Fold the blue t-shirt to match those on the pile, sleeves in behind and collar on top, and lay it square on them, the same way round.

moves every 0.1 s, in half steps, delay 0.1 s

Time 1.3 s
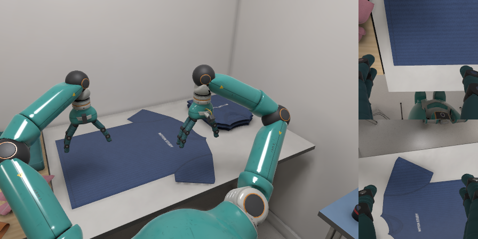C529 R524626445501600500410500457126t500425646i512574647m488574647e589603446 L422632444500600500591500542126t500575645i512426647m488426647e399599379

hold
R500494500 L500494500e497504503
R501482497e502482495 L502480499e493504509
R501466497e501466493 L501466497e495496513
R501454497e501458491 L501454497e499488513
R500448500e497456493 L500446500e506482515
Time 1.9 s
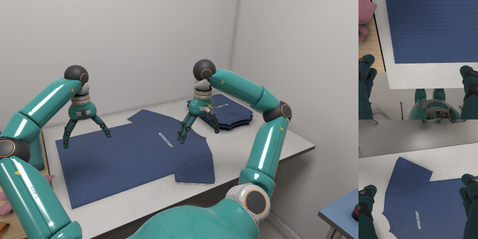C529 R524618445500600500410500457126t500425646i512574647m488574647e589596444 L422624444499600500591500542126t500575645i512426647m488426647e399598381

R500452500e498458494 L500452500e506476509
R500458500503500501500e500458494 L501460502501500502500e505468502
R500462500e501460493 L500460500e506462498
R500462500500500500500e500460494 L500462500e507460497
R499462503e500462494 L501464502e506462498
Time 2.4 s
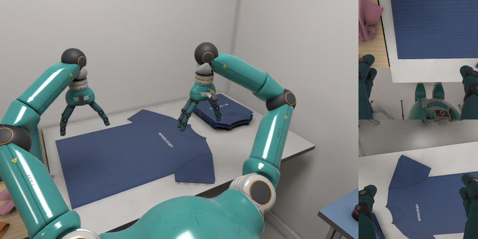C529 R524606445500600501410500457126t500425646i512574647m488574647e589584443 L422612444499600501591501542126t500575645i512426647m488426647e401589382

R499464503e500462496 L499466503e506464498
R499474503e503464497 L499474503499500498500e501466497
Re504480498 L499490503e499482498
R499500503497500499500 L498502501
hold
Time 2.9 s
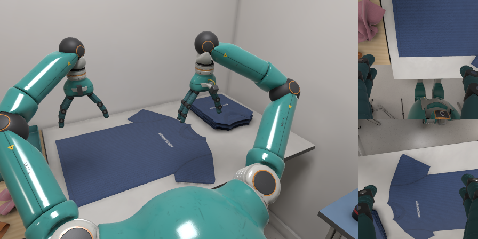C529 R524601445500600500410500457126t500425646i512574647m488574647e589577442 L422607444500600500591500542126t500575645i512426647m488426647e401582382

R500498500500500500500 L500496500
hold
hold
R500498500 B503497500
B509490500
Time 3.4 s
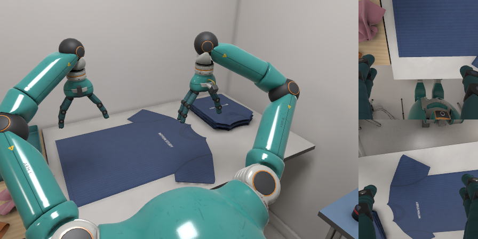C529 R524601445501600499410500457126t500425646i512574647m488574647e589578442 L422607445500600500591500542126t500575645i512426647m488426647e401583382

B517482500
B523475500
B527471500
B529469500
B529470500
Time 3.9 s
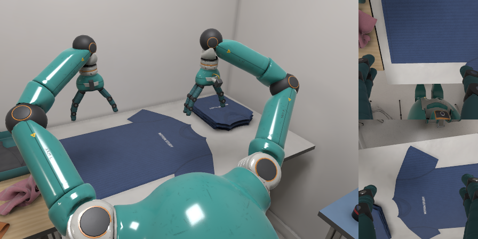C529 R531601463501600499410500457126t500425646i512574647m488574647e596578460 L429607462500600500591500542126t500575645i512426647m488426647e408583399

B526474500
B520479500
B513486500
B506493500
hold
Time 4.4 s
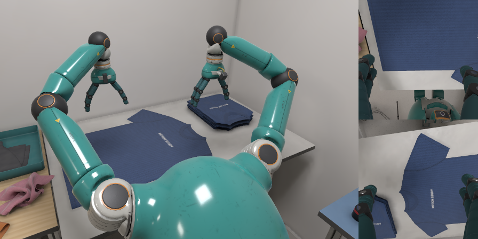C529 R536601477501600499410500457126t500425646i512574647m488574647e601578473 L434607476499600500591500542126t500575645i512426647m488426647e413583413

hold
hold
hold
hold
R515508520503500501500 L490508491502488499500e487496484
